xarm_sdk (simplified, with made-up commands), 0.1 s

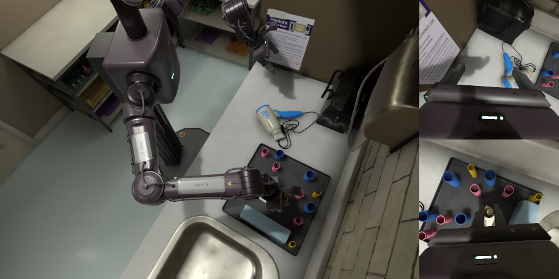R 587 -466 1011, 50 0 -87, 0 -100 0, 20. L 553 88 1151, 64 -4 -77, -6 -100 0, 110. Base. Camera 428 -661 1907, -15 44 -89, 99 8 -12
right.set_servo_cartesian([586.8, -465.9, 1010.8, 179.8, -30.0, -0.2])
right.set_gripper_position(155)
left.set_servo_cartesian([553.0, 87.9, 1151.3, -179.9, -40.0, -3.6])
left.set_gripper_position(850)
base.move(0.0, 0.0, 0.0)

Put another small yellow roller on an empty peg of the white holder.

right.set_servo_cartesian([575.2, -464.0, 1000.5, 180.1, -29.8, -0.2])
right.set_gripper_position(127)
left.set_servo_cartesian([552.7, 87.5, 1151.5, -179.8, -40.0, -3.6])
